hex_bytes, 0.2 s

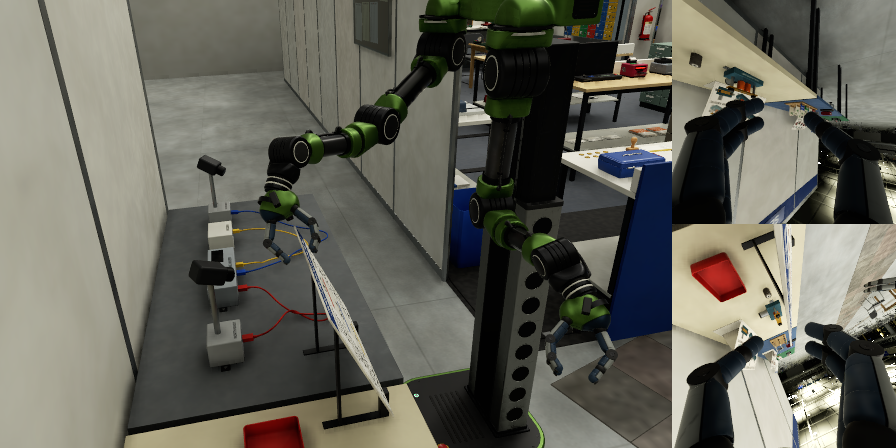R -98 520 981, 38 67 -64, 92 -34 19, 46, tips 0 -32 145, 12 31 146, -12 31 146. L 425 670 756, -36 58 -73, 90 0 -44, 44, tips 0 31 145, 12 -30 146, -12 -30 147. Base. Camera 899, -1 42 91, 100 3 0

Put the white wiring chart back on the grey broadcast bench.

8A680F8B17E780C7F6A39800800800800800800800800800800800800800800800A61800800800800800800800800800800800800
